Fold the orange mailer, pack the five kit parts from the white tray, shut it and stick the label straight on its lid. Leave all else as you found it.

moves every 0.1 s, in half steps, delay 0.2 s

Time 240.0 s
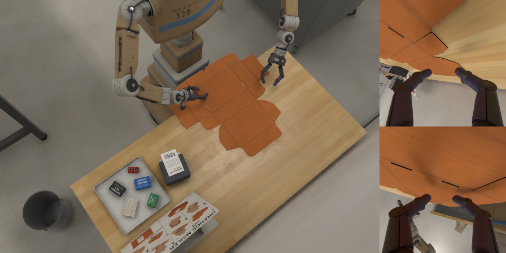C570 R527897446562564545428523566045t500468646i500529646e444810412 L615885455475562426592540502042t500531645i500472646e625809555

Ri500505501 L501504490487466552500
Ri500506501 L499504489488466551500
Ri500507502 L499504489490466552500
L499502489490466549500
Ri500508502 L499502492488466551500
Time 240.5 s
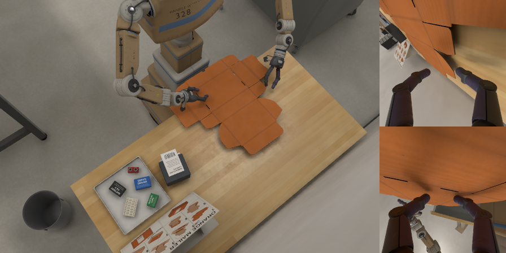C570 R527897446562564546428522566046t500467646i500529646e444811412 L615886452475543414562576520050t500534646i500467646e618822557

Ri500507501 L498502490490466552500
L498502493492474540500
Ri500506500 L500500497496486517500
hold
hold
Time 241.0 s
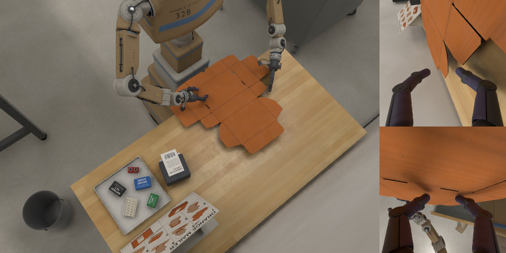C570 R527897446562564546428522566051t500467646i500534647e444811412 L616887449485527405519595524050t500534646i500467646e611831559

hold
R496500502i500503501
hold
L496496499
Ri500502501
Ri500502500
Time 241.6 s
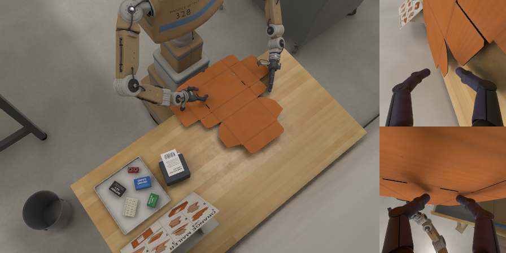C570 R527898446562564546428522566051t500467646i500534647e444811412 L616887449486527405519595524050t500534646i500467646e611832559

hold
Ri500502500
L498496496
Ri500501500 L494498471
L490500444
